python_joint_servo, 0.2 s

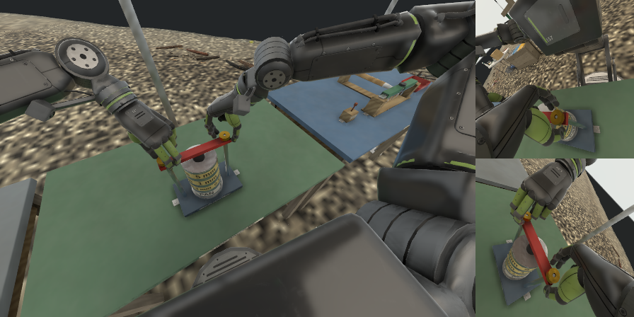R joints 131 51 -121 124 96 -45 28, 413 -119 974, -1 0 -100, 71 70 -1, 43, tips 15 18 124, 24 76 126, 6 76 125, -10 41 60, -22 40 55. L joints 105 29 -96 90 139 -85 -82, 390 55 973, 0 0 -100, 78 63 0, 43, tips 15 -18 124, 24 -76 125, 6 -75 125, -10 -42 61, -22 -40 55. Torso joints 330. Base. Head -22 52. Camera 91 -29 1291, 57 -23 -79, -38 -93 0
right.servo_j([2.283, 0.888, -2.109, 2.167, 1.675, -0.785, 0.481])
right.gripper.move(0.043)
right.move_thumb(0.015, 0.018, 0.124)
right.move_index(0.024, 0.076, 0.126)
right.move_middle(0.006, 0.076, 0.125)
right.move_ring(-0.010, 0.041, 0.060)
right.move_little(-0.022, 0.040, 0.055)
left.servo_j([1.835, 0.503, -1.683, 1.573, 2.434, -1.481, -1.424])
left.gripper.move(0.043)
left.move_thumb(0.015, -0.018, 0.124)
left.move_index(0.024, -0.076, 0.125)
left.move_middle(0.006, -0.075, 0.125)
left.move_ring(-0.010, -0.042, 0.061)
left.move_little(-0.022, -0.040, 0.055)
torso.move(0.330)
base.move(0.000, 0.000, 0.000)
head.move(-0.387, 0.908)

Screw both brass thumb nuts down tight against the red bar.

right.servo_j([2.032, 0.947, -1.851, 2.047, 1.910, -0.899, -0.092])
right.gripper.move(0.044)
right.move_thumb(0.015, 0.017, 0.124)
right.move_index(0.024, 0.076, 0.125)
right.move_middle(0.006, 0.077, 0.125)
right.move_ring(-0.010, 0.041, 0.065)
right.move_little(-0.021, 0.039, 0.059)
left.servo_j([1.889, 0.619, -1.734, 1.721, 2.393, -1.237, -1.124])
left.gripper.move(0.044)
left.move_thumb(0.015, -0.017, 0.124)
left.move_middle(0.006, -0.076, 0.125)
left.move_ring(-0.010, -0.041, 0.064)
left.move_little(-0.022, -0.040, 0.057)
head.move(-0.384, 0.907)
